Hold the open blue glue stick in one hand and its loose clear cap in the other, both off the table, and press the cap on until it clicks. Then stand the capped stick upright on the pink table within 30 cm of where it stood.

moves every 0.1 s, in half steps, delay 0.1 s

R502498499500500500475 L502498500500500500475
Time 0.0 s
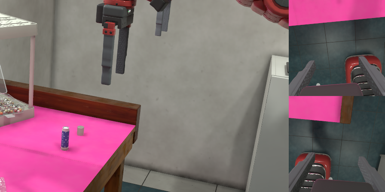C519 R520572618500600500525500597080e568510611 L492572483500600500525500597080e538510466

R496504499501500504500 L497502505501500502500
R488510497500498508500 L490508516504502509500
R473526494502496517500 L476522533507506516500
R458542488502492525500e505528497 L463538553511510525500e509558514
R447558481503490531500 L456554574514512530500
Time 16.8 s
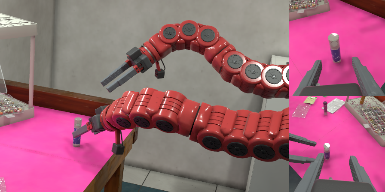C519 R482610587427561469461500592046e574585589 L473638563451558565580500560056e554602504

R502496500 L518478477
L509488490
R500498498
hold
hold
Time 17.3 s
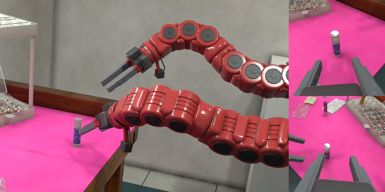C519 R482610587427561469461500592046e574585589 L477633558451558566580500560056e558603504

hold
hold
L500496500
hold
L500496500
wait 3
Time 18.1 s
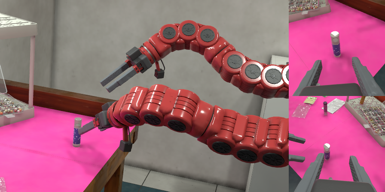C519 R482610587427561469461500592046e574585589 L476633558451558566580500560056e558603504

hold
hold
hold
hold
hold
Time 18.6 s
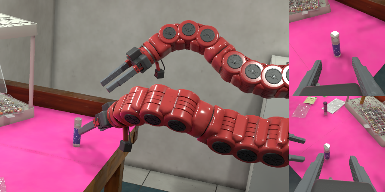C519 R482610587427561469461500592046e574585589 L476633558451558566580500560056e558603504

done
